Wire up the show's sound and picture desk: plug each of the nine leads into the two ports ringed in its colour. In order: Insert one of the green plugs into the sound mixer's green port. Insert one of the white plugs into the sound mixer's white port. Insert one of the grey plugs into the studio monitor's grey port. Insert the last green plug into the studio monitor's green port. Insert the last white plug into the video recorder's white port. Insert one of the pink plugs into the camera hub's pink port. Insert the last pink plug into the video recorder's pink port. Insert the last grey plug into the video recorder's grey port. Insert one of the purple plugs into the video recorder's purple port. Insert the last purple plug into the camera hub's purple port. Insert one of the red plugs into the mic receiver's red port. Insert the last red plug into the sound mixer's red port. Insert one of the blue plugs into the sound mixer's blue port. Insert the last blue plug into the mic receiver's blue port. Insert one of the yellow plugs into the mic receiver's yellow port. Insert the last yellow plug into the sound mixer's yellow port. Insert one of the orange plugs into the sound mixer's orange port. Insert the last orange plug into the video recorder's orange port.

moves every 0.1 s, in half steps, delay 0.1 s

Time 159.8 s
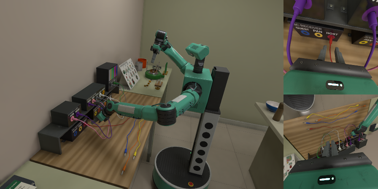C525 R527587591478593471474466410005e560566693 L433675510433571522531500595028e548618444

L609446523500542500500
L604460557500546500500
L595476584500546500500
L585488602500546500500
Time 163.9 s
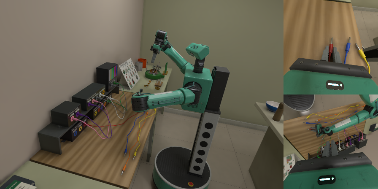C525 R527587591478593471474466410005e560566692 L518696613530571564591500458011e506624491

hold
hold
L500486497
L496466492500496500500
L491430481500484500500
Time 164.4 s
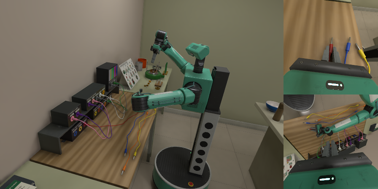C525 R527587591478593471474466410005e560566692 L518694612530571564591500458011e507623489

L484402471500470500500
L471390458500454500500
L458398446500444500500e554412430
L439422430500438500500
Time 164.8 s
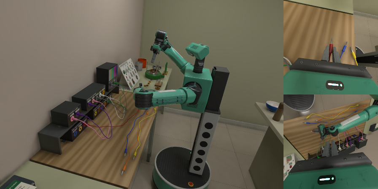C525 R527587591478593471474466410005e560566692 L512675605513571569598500482011e516607476

L425446415500436500500
L417472407500436500500
L413488402500436500500
L411498400498436499500e552520444
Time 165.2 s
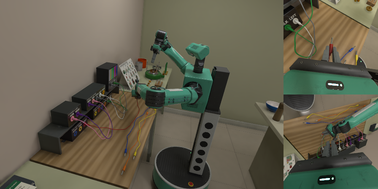C525 R527587591478593471474466410005e560566692 L496665587481571568596500527011e530604460

L408500401497436500500e543518457
L404500407499436502500e527516475
L397504417499436502500e506512495
L385512441500436500500e473504525
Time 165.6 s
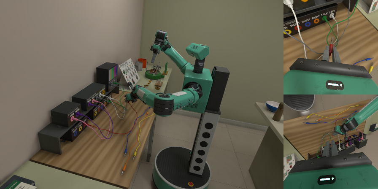C525 R527587591478593471474466410005e560566692 L477665567453571553574500567011e537607454

L377518467498436499500e441496552
L377524494497436500500e419496577
L388532514499442502500e413500592
L415554520499460502500e427514583
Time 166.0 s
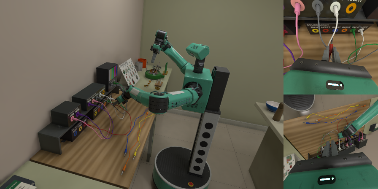C525 R527587591478593471474466410005e560566693 L451669561435571526538500593011e523606467

L442574516499482502500e450530557
L467576509e467536536
L481560506e476528530
L491536506500500500500
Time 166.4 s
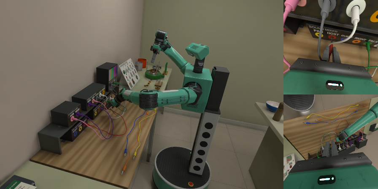C525 R527587590478593471474466410005e560566692 L440683563431571518525501597011e516612475

L498518506
hold
L502500501
hold
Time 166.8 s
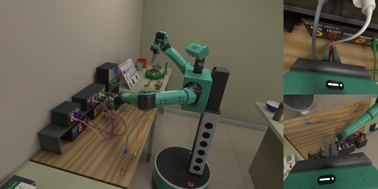C525 R527587591478593471474466410005e560566692 L439687564431571518525501597011e515613476

hold
hold
hold
L500498503
L498500503
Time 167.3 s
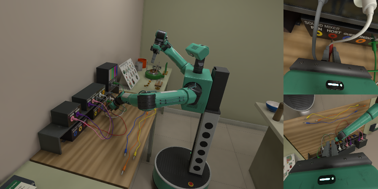C525 R527587591478593471474466410005e560566692 L438687563432571518525501597011e515613477

L492500504
L491500506
L489498505
L490498503
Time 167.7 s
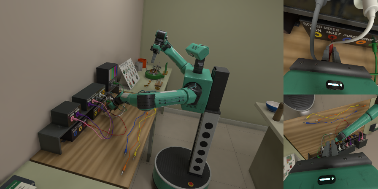C525 R527587591478593471474466410005e560566692 L436687564432571518525501597011e514613478

L493498503
hold
hold
hold
L495496504503500500500
